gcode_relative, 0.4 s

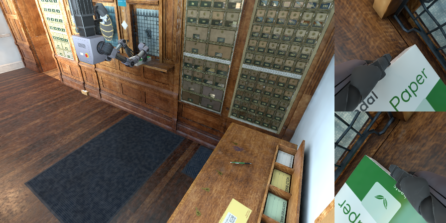R 702 -57 99, 24 87 -43, 42 -50 -76, 24, tips 56 104 74, 30 141 100, 5 145 111, -19 135 107, -42 114 93. L 699 61 102, 26 -86 -43, -40 -50 77, 23, tips 55 -104 75, 30 -140 101, 5 -144 112, -19 -133 108, -42 -113 95. Base. Camera -1158 -1766 849, 69 47 -55, 57 -82 1

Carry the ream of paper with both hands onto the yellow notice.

T1 G91 G1 X-5.3 Y-31.1 Z9.8 A0.0 B0.0 C0.0 S25.8
T1 M100 (index) -0.3 1.4 -1.4
T1 M100 (middle) 0.0 9.6 -9.6
T1 M100 (ring) -1.1 6.0 -4.0
T1 M100 (little) -1.9 7.2 -7.1
T2 G91 G1 X-34.3 Y43.2 Z52.4 A0.0 B0.0 C0.0 S27.5
T2 M100 (middle) 0.0 -7.6 -8.2
T2 M100 (ring) -1.5 -11.9 -9.3
T2 M100 (little) -1.6 -7.6 -7.8
